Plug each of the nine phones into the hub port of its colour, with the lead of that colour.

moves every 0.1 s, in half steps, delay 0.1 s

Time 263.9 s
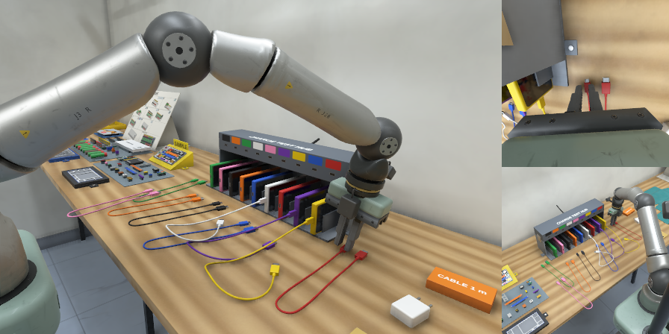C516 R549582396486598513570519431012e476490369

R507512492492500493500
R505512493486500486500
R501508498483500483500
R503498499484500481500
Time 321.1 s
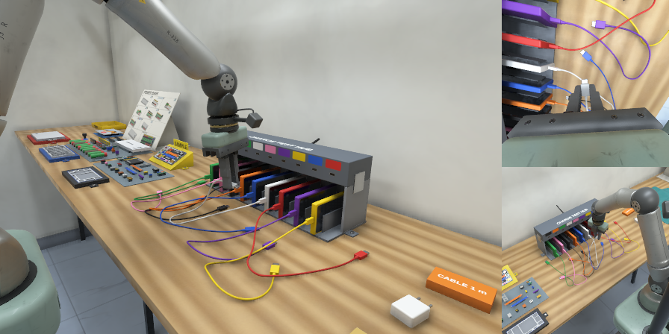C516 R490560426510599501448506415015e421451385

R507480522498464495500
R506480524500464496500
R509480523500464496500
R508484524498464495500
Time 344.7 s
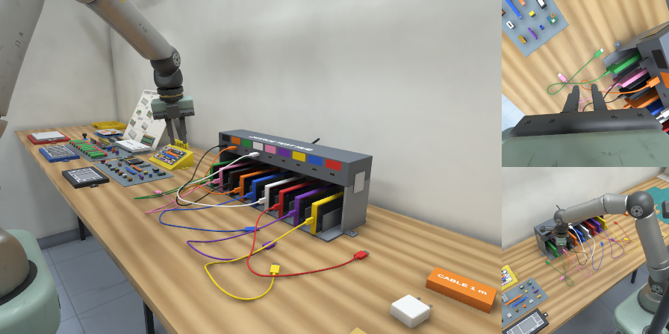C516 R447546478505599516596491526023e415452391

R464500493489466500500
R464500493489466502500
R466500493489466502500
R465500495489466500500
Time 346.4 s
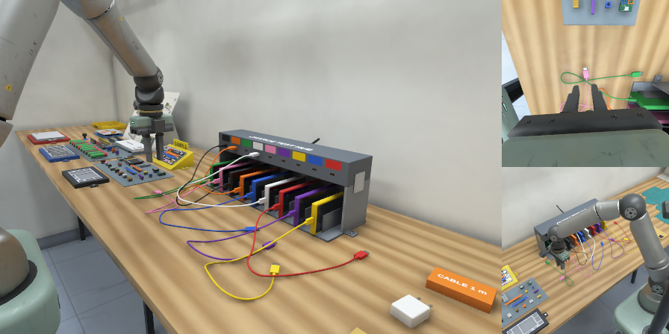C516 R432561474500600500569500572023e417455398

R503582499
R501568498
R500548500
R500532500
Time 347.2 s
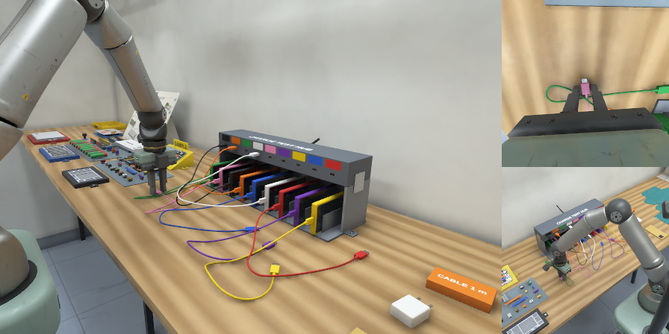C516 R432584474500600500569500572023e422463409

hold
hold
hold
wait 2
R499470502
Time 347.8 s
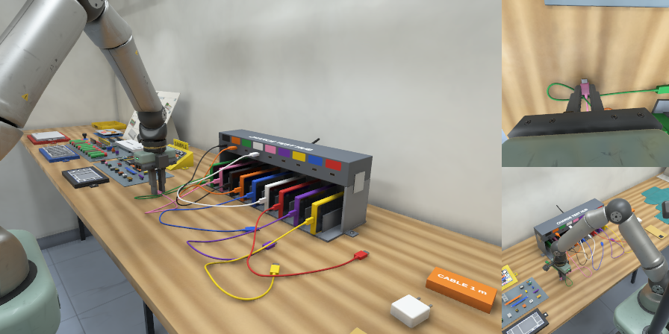C516 R432584474500600500569500572015e422463409

R499438502500502500500
R500422500500510500500
R501422498500522500500
R500426500500530500500
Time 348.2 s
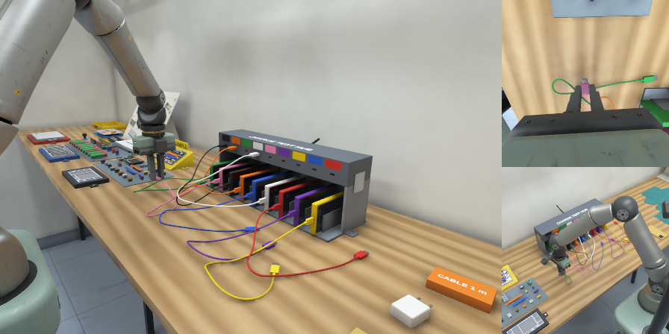C516 R432571474500600500573500569015e419459403

R500430500500536500500
R500434500502538501500
R504434500502538501500
R519442495500538500500
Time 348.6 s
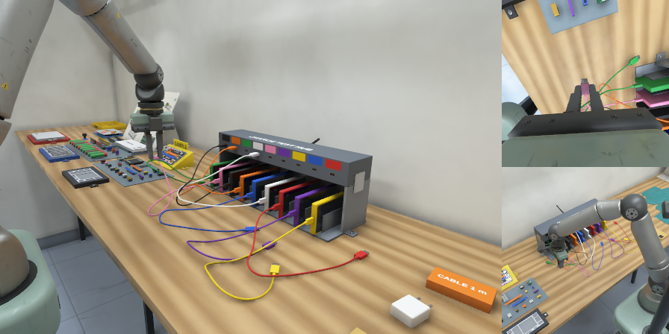C516 R433553474500600502590499543015e414453395

R537454488500536500500
R551474483502536501500
R561490481502538501500
R564498479500538500500
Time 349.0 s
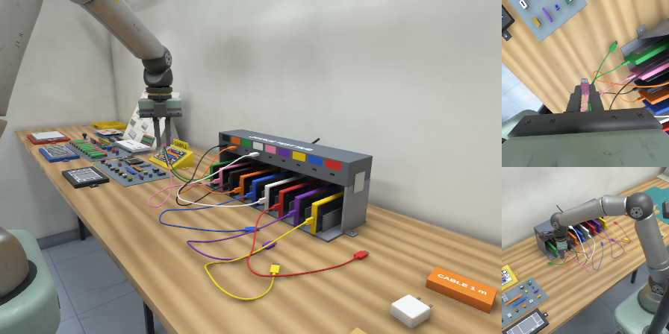C516 R441547471500600502598499519015e414452392

R564500479501538498500
R565502480501536498500
R564500479502536501500
R564500478502538501500
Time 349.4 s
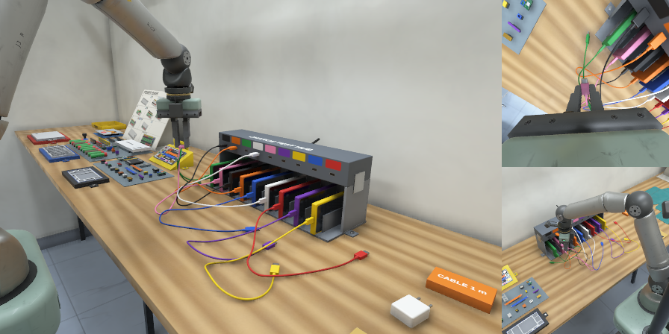C516 R455547467501600503600499491015e416452391

R564500478501538498500
R565502480501538498500
R564500479502536501500
R564500479502536501500
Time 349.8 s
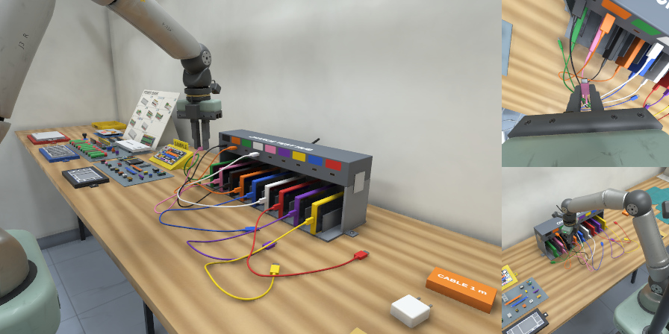C516 R470547463502600503593499463015e420453392

R564500478501538498500
R564500479501538498500
R565498480503536499500
R568500479502536501500
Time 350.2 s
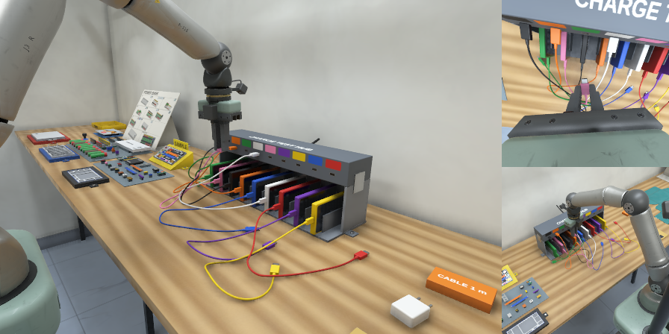C516 R484547458504600503578499438015e425455393

R569502477502532501500
R580504475500520500500
R586508477
R569518488
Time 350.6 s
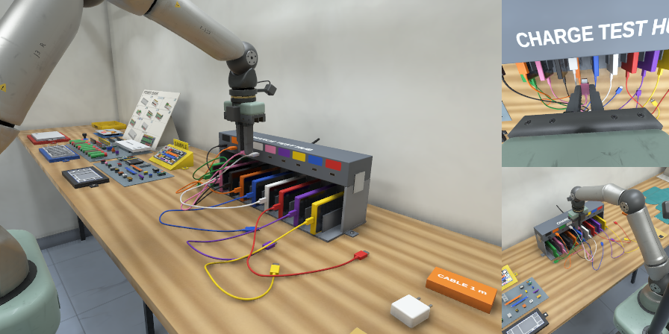C516 R500547453504600503565500424015e432459395

R542524501
R519516505501500498500
R506506502
hold
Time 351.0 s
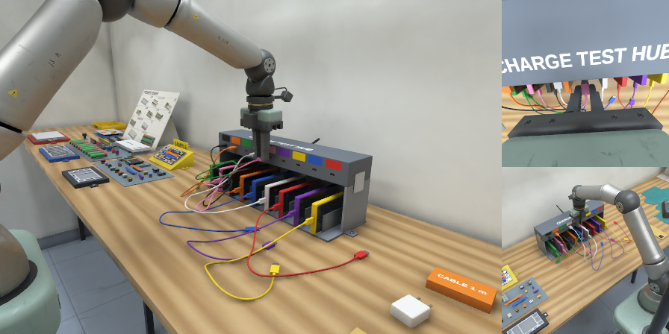C516 R509551453504600503565500424015e439464397

hold
hold
R505500504
R510500508
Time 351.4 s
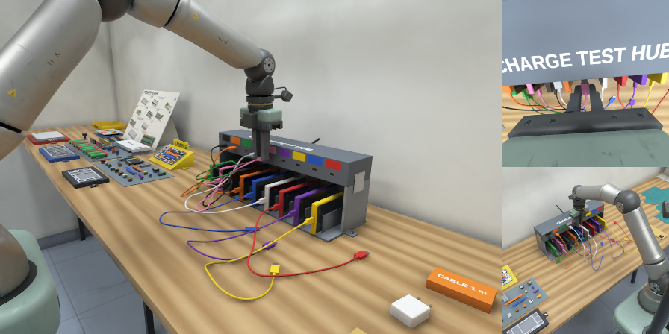C516 R509551453504600504565500424015e439464397

R509500510
R508500507
R512500509
R513500511
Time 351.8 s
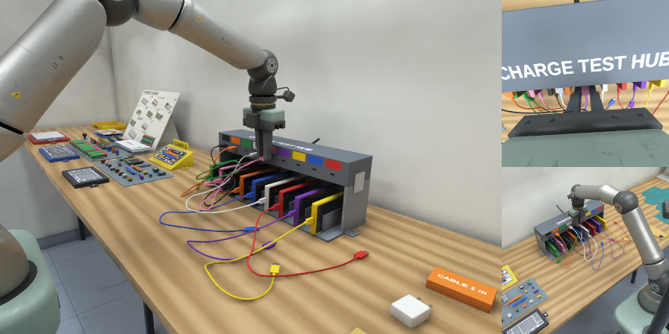C516 R511551454504600503565500424015e440466399

R516500515
R518500515
R517500513
hold
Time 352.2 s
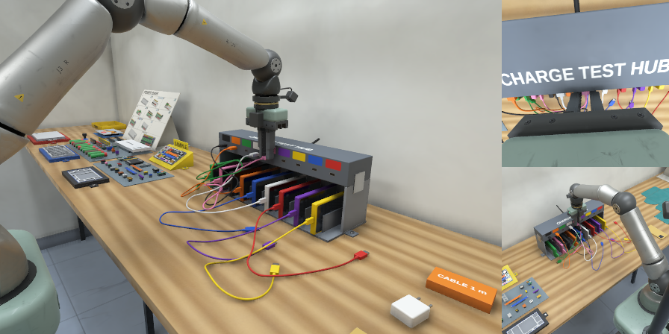C516 R512551456502600502565500424015e442468400

hold
R506500507
R501500503504500495510
R501500503503500497508
hold
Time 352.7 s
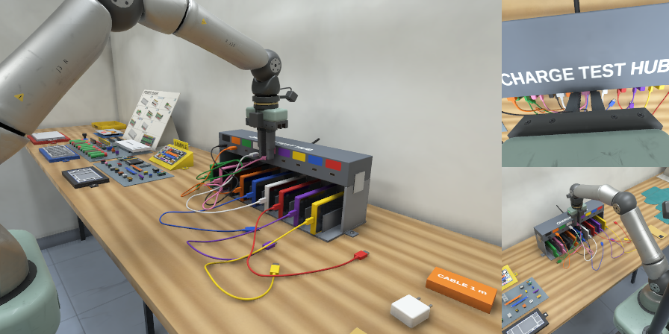C516 R512551456504600503565500424025e442468400

hold
hold
hold
hold
R487484501
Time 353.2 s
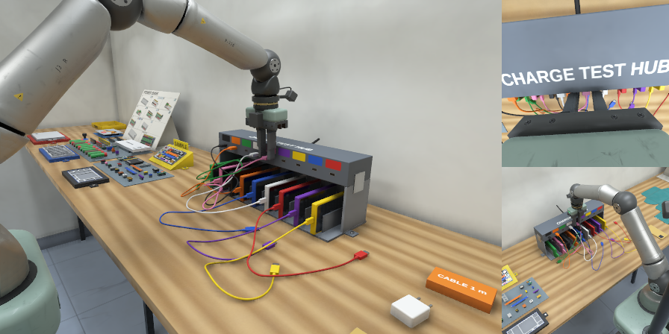C516 R512551456504600504565500424023e441467400

R474470505500498500500
R457476518497492501500
R445492531493486502497
R444498534491476501497
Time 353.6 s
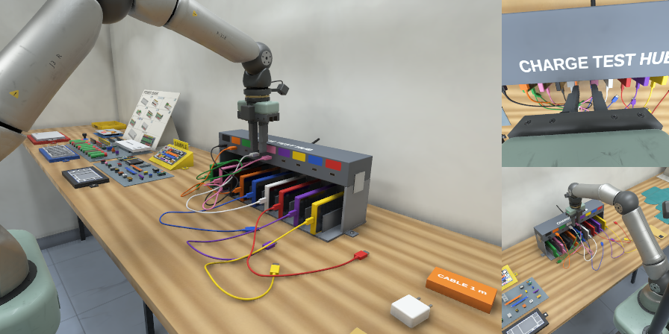C516 R503547460503600502569499428022e437464400

R448498529489468502500
R451500528486466503500
R450502530486466503500
R449500528487466501500
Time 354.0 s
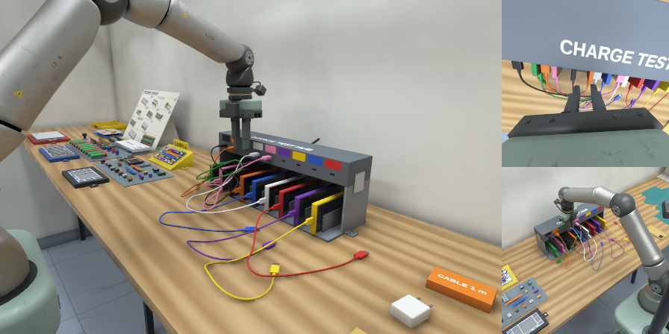C516 R494546465502600494583495445020e434465403

R449500528489466502500
R451500528488468504500
R451500528486468503500
R453500529486466503500
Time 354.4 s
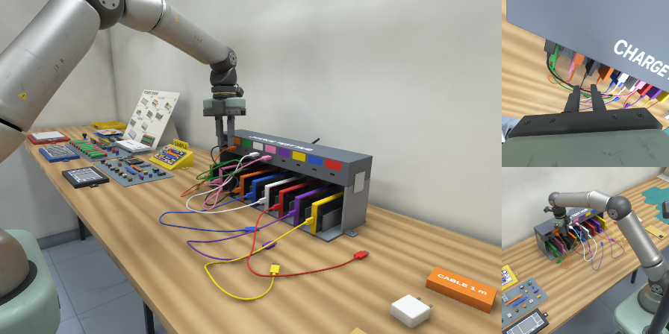C516 R482546471503599485594492468020e431466407

R451500528489466502500
R453500529489466502500
R451500528486466503500
R453500529486466503500
